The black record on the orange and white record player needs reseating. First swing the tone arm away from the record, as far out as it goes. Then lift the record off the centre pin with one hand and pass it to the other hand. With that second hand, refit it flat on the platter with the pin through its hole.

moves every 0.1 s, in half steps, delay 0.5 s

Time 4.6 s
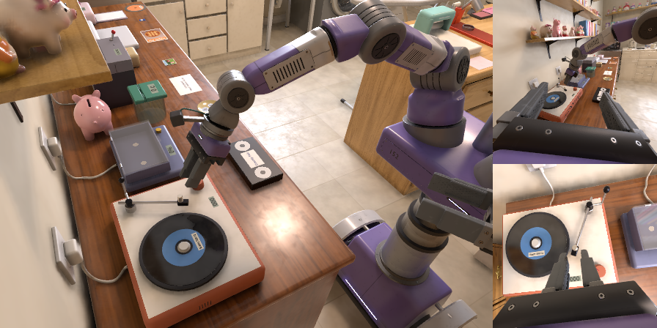C544 R470640383455586475451500587024e564567419 L569590336419507559558528577094e662535332

R494510501
R496504511
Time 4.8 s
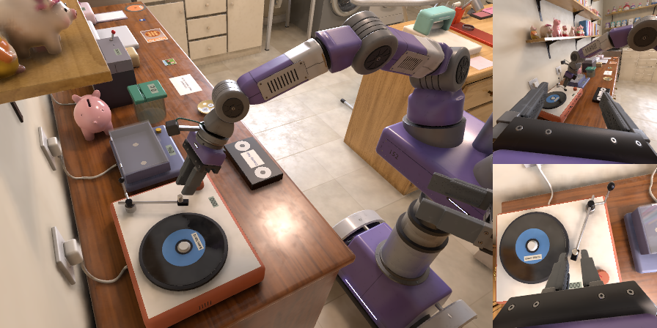C544 R466646381455586475451500587024e562574418 L569591336419507559558528577094e662535332

R495500522
R495498529
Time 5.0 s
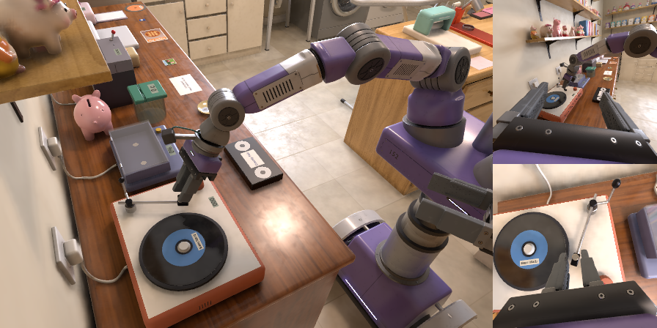C544 R465648380455586475451500587024e560578418 L569591336419507559558528577094e662535332

R494500532
R493502530
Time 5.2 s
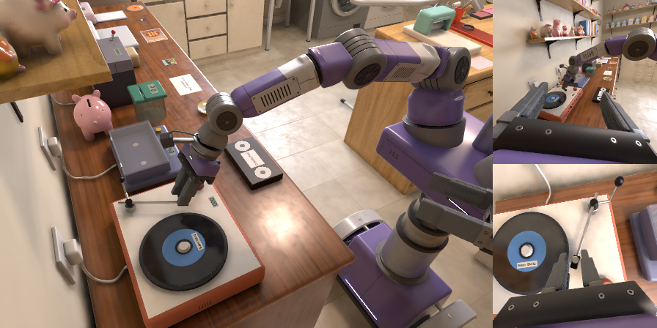C544 R465649380455586475451500587024e560579418 L569591336419507559558528577094e662535332

R491500531
R488500530
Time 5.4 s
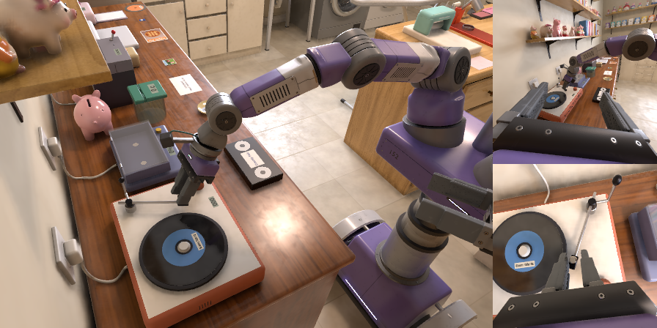C544 R464649382455586475451500587024e559579419 L569591336419507559558528577094e662535332

R488500526
R490500521
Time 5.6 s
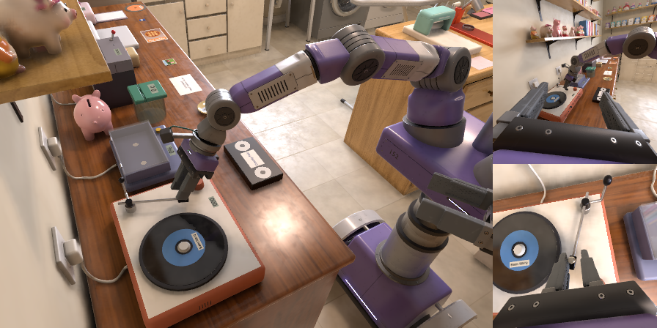C544 R464649386455586475451500587024e559577421 L569590336419507559558528577094e662535332

R493500512
hold
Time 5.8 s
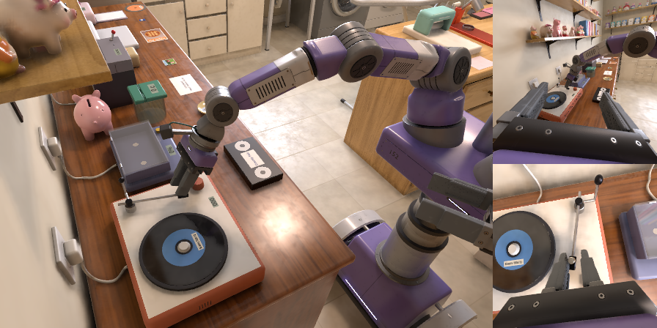C544 R463649389455586475451500587024e558577423 L569591336419507559558528577094e662535332

hold
R501494497500500500540
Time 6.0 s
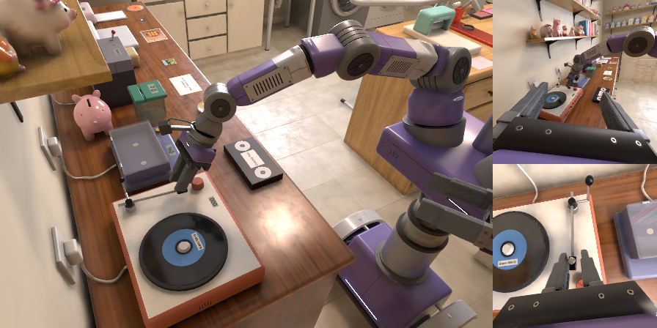C544 R461649392455586475451500587024e557577425 L569591336419507559558528577094e662535332

R504486494500500500540
R505474488498494501540
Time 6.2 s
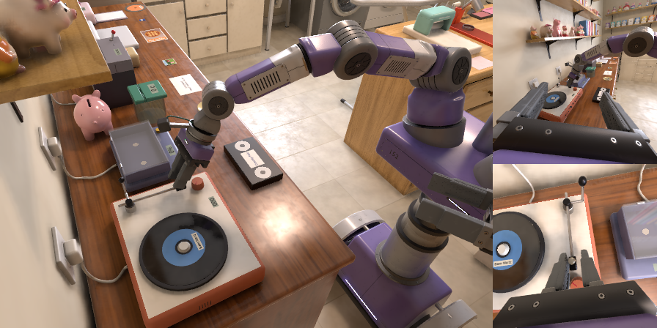C544 R461649394455586475451500587024e557578425 L569591336419507559558528577094e662535332

R509466478499486503539
R518464455497482504500
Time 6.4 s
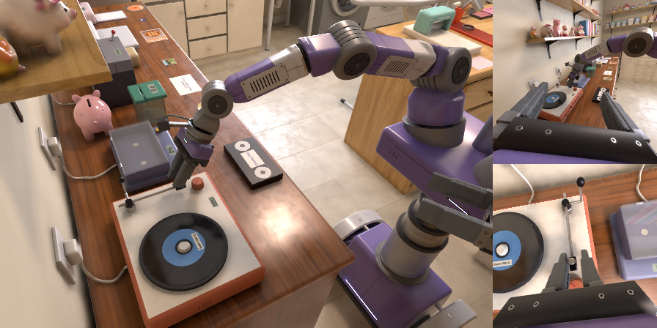C544 R461649394455586475451500587024e557578426 L569591336419507559558528577094e662535332

R528468430497480504500
R537476412496478502500
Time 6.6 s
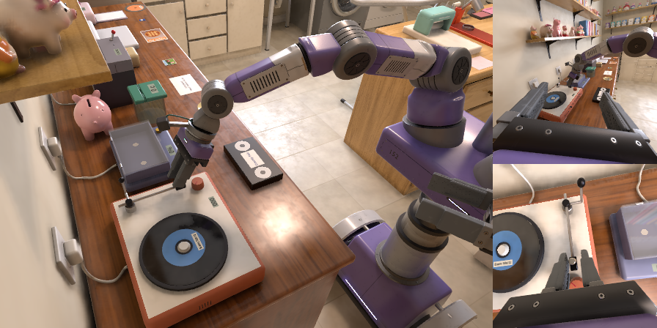C544 R461647393455586475451500587040e557577425 L569591336419507559558528577094e662535332

R542486404496478502500
R542494401497480504500
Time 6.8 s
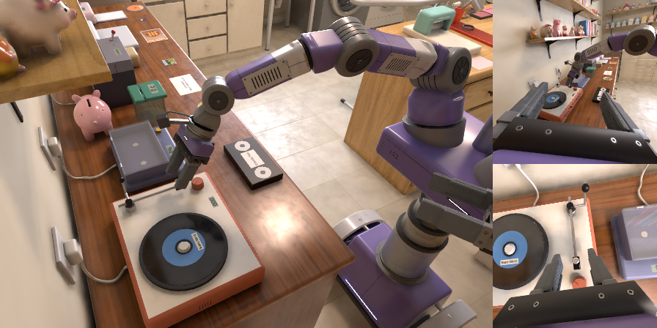C544 R462644391456585472447500585061e558575426 L569590336419507559558528577094e662535332

R543502398497480504500
R542508396497480504500
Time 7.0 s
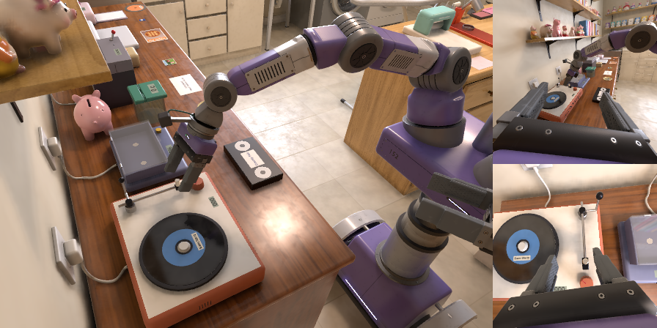C544 R465641384457584468441500581072e559572424 L569590336419507559558528577094e662535332

R541512402496480502500
R535516418496478502500
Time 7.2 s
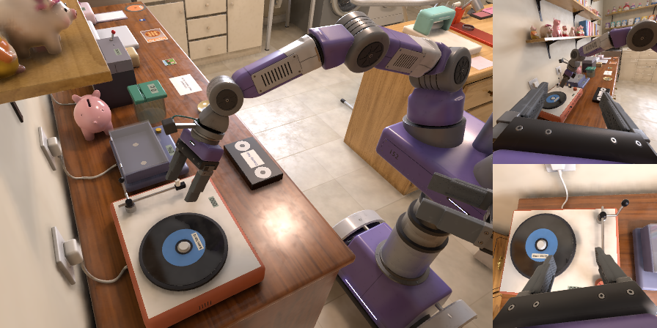C544 R469639374459583463434501575072e561572421 L569591336419507559558528577094e662535332

R527520437496480504500
R516518461497484504500
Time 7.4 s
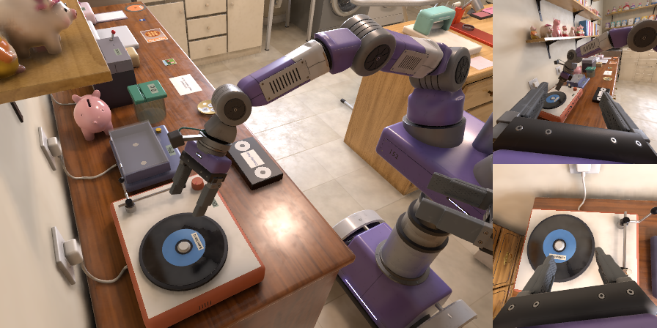C544 R474639362461583460429500570072e563573417 L569591336419507559558528577094e662535332

R508514480498488501500
R502508495498494501500
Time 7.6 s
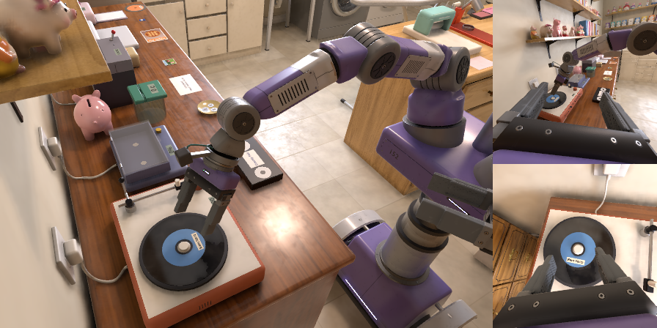C544 R478640351463582456424500565072e564576413 L569591336419507559558528577094e662535332

hold
hold
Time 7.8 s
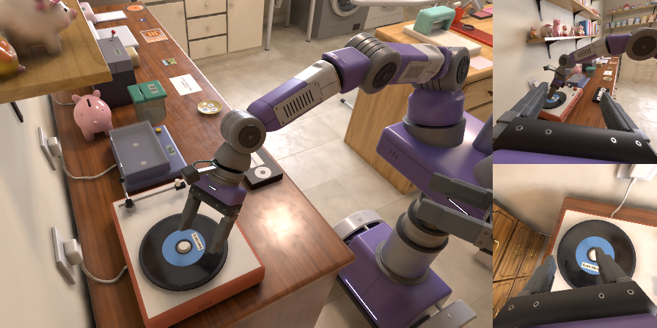C544 R481642344465581452419500558072e564579410 L569591336419507559558528577094e662535332

R501518502499500498500
R501536502
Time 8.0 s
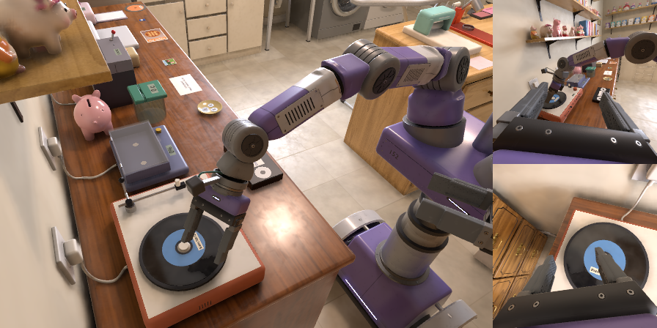C544 R482644342467580450416500554072e564581410 L569591336419507559558528577094e662535332

R498542501
R499534498
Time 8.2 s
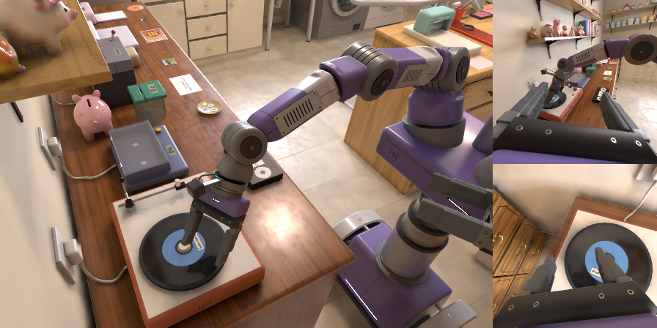C544 R483644342467580449416500554072e564581410 L569590336419507559558528577094e662535332

R502526499
R500516500
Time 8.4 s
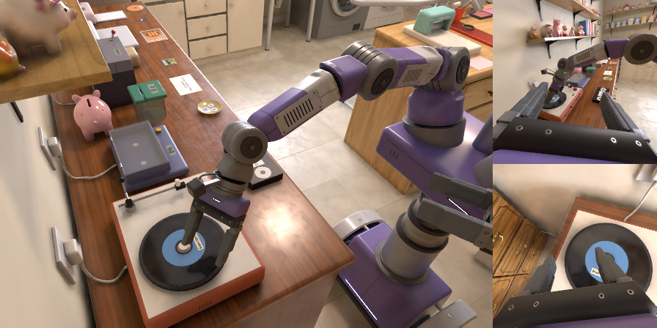C544 R483646342468580449416500554072e563582410 L569590336419507559558528577094e662535332

R504508498
R509504496
